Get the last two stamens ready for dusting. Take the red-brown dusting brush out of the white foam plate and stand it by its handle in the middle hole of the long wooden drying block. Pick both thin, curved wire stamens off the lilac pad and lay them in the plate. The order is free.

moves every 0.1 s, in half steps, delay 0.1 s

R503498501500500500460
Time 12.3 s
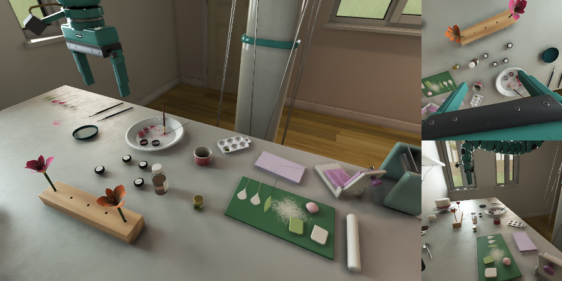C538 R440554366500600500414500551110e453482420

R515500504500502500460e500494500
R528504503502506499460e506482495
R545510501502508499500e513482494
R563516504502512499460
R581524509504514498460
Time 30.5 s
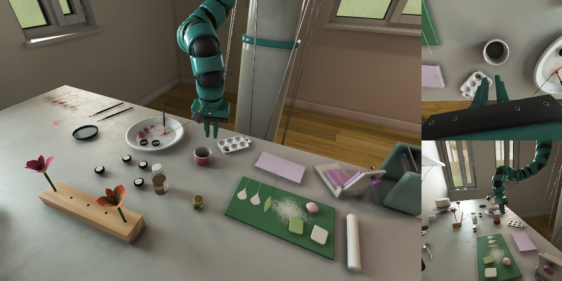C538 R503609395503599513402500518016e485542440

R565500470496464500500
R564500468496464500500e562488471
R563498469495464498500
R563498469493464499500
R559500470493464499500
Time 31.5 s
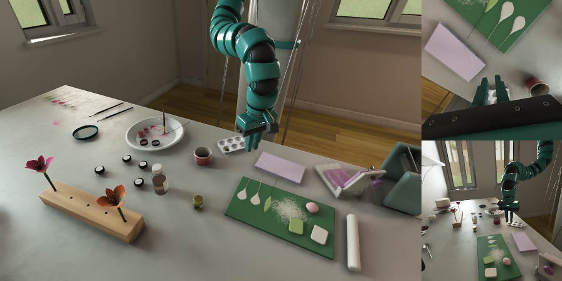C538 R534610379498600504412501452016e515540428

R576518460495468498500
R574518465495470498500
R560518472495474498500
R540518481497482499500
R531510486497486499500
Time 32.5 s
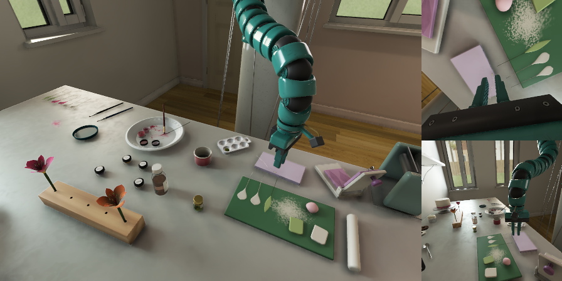C538 R554617370500600500432500427016e541536421

hold
R500498500
R498498501
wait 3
R497512503500500500497
R494524507500500500496
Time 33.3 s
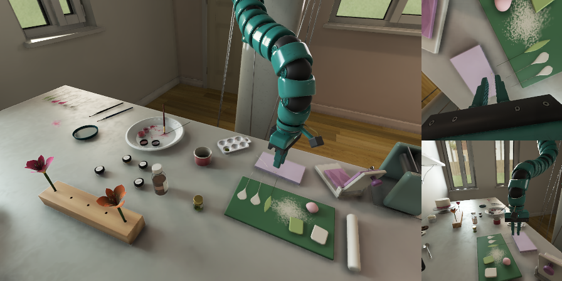C538 R554617369500600500432500427016e541536421

R493528510
R494528511
R496526511e502506504
R498522505498500501497
R500516500
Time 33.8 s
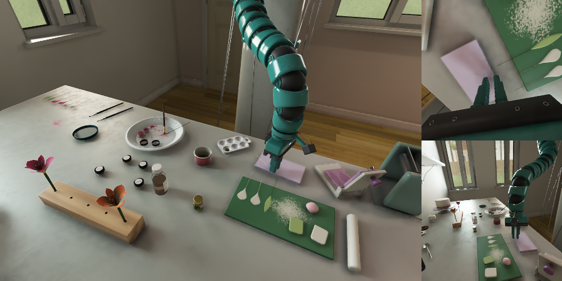C538 R552625372500600501432500427007e541539422

R501512502
R500506504
R499502503
R499502503500500500497
hold
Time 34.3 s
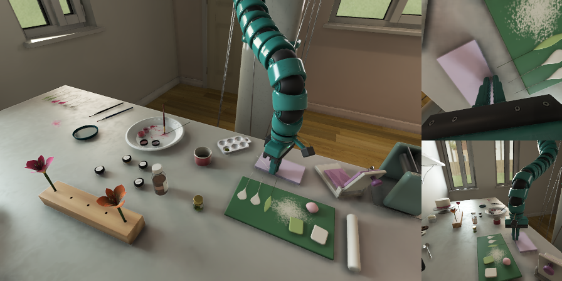C538 R552627371500600500432500427001e542540421

hold
hold
R501496502
R501484502500500500496
R501474502
R501464502
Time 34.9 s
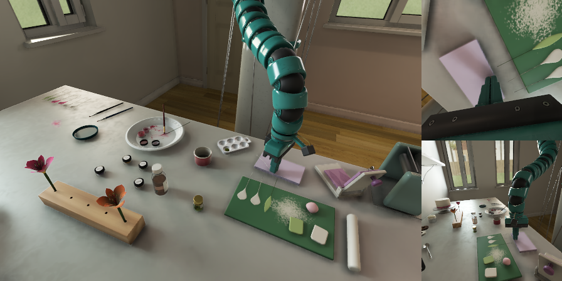C538 R552625372500600500431500427001e541540422

R500466500
R499474503
R501482502
R501490502
hold
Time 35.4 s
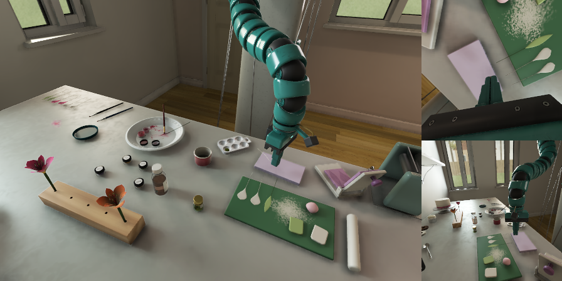C538 R552618372500600499432499427001e538540423

hold
hold
R487490506500504500500e487496506
R473482513500506500500
R455474521500510500500
R438472529500514500500
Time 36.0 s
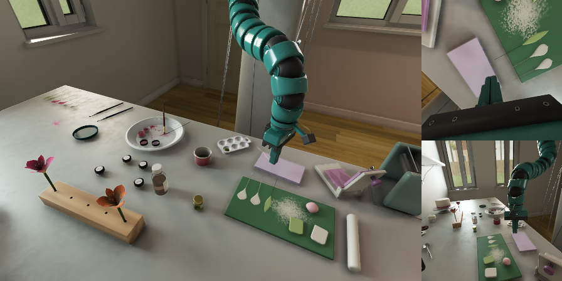C538 R549616372500600500430500429001e534539425

R422472536500516500500
R412478543502518499500
R405484546502522499500
R405490546502524499500
R403498547502522499500
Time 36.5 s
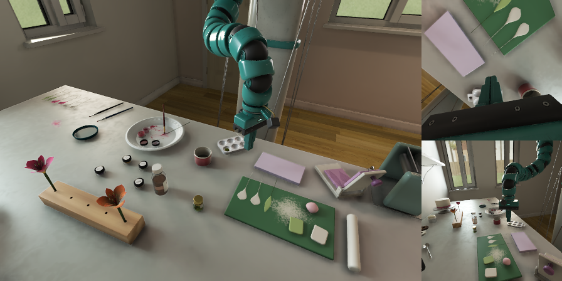C538 R528609382500600499420499441001e507542433

R402500545502522499500e404496545
R403502547502520499500e409492547
R403500547502520499500
R405500546500520500500e425506552
R404498545500520500500e430508554
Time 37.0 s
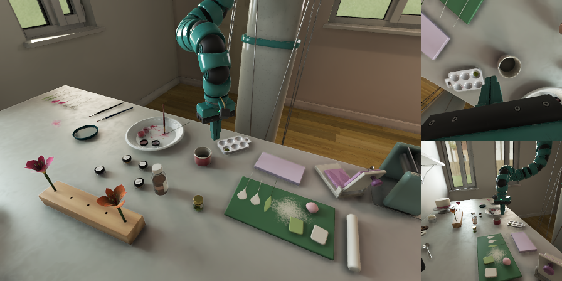C538 R502609394500600500410500457001e482541445

R404498545500522500500
R406500544500524500500e442506551
R406500544500524500500e447506551
R404500545502522499500
R405500546503522501500e454500548
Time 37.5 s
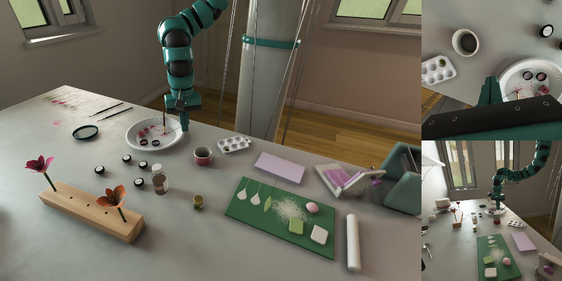C538 R476609406500600499403500477001e464543460

R407500546501522502500e460506547
R412504543500524500500
R419512540500524500500
R434528533501516502500
R450542525501508502500
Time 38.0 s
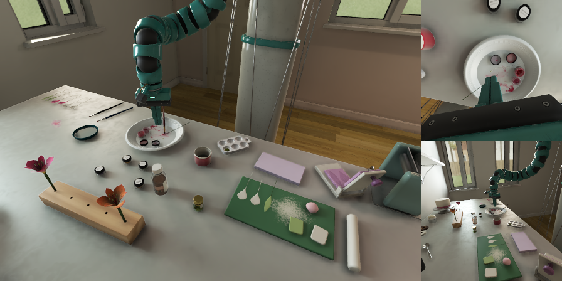C538 R451611417501600500400501498001e453543472

R471550513
R484552508
R495548504
R499538503
R501528502
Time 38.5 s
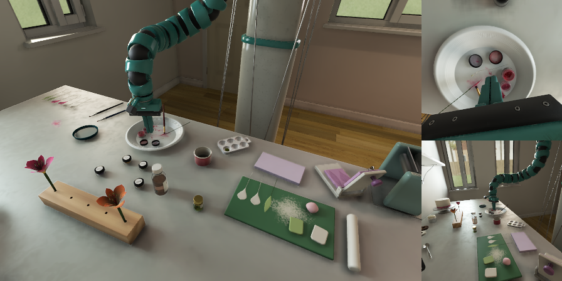C538 R442624421500600500400500502001e454549474

R502518499498500501510
R504510498498500501508
R502502499
hold
hold
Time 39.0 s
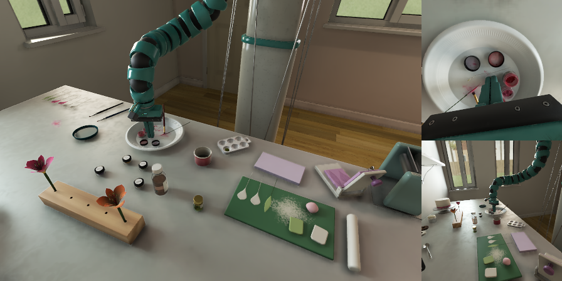C538 R442629422500600500400500502001e455552474

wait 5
R504498498
hold
hold
hold
R501480502503500501500
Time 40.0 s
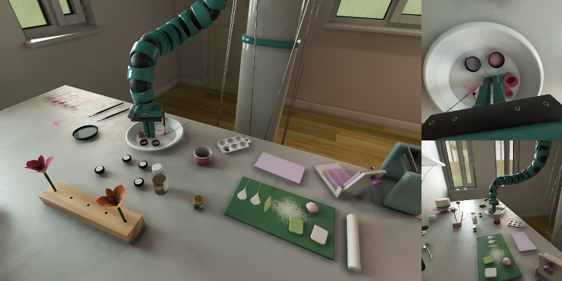C538 R442629421500600500400500502007e455552474

R502468504504500500500
R503476503
Re506516499
R503498501e514530498
R502498499500500500500e516530497
